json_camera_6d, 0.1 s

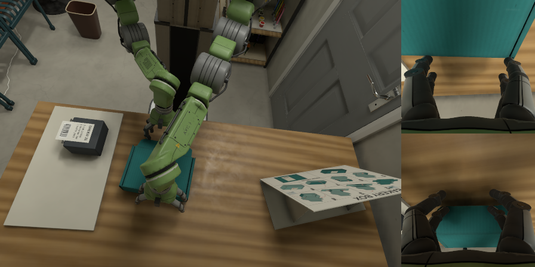R -153 10 831, -17 63 75, 98 20 5, 80, tips 19 -48 147, 18 48 147, -18 48 147, -18 -49 147. L -131 222 690, -15 55 82, 98 20 5, 126, tips 18 75 146, 18 -74 146, -18 -74 146, -18 74 147. Base. Camera 1637, 13 -43 -89
{"right": {"position": [-0.153, 0.010, 0.831], "rotation": [0.119, -0.747, 0.654, 0.979, 0.200, 0.050], "gripper": 0.080, "thumb": [0.019, -0.048, 0.147], "index": [0.018, 0.048, 0.147], "middle": [-0.018, 0.048, 0.147], "ring": [-0.018, -0.049, 0.147]}, "left": {"position": [-0.131, 0.222, 0.690], "rotation": [0.135, -0.810, 0.571, 0.980, 0.195, 0.046], "gripper": 0.126, "thumb": [0.018, 0.075, 0.146], "index": [0.018, -0.074, 0.146], "middle": [-0.018, -0.074, 0.146], "ring": [-0.018, 0.074, 0.147]}, "base": [0.000, 0.000, 0.000]}

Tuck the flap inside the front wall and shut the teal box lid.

{"right": {"position": [-0.156, 0.021, 0.848], "rotation": [0.124, -0.763, 0.635, 0.978, 0.201, 0.050], "gripper": 0.080, "thumb": [0.019, -0.048, 0.147], "index": [0.018, 0.048, 0.147], "middle": [-0.018, 0.048, 0.147], "ring": [-0.018, -0.047, 0.147]}, "left": {"position": [-0.130, 0.223, 0.693], "rotation": [0.136, -0.811, 0.569, 0.979, 0.198, 0.048], "gripper": 0.126, "thumb": [0.019, 0.073, 0.146], "index": [0.018, -0.074, 0.146], "middle": [-0.018, -0.074, 0.146], "ring": [-0.018, 0.074, 0.146]}, "base": [0.000, 0.000, 0.000]}
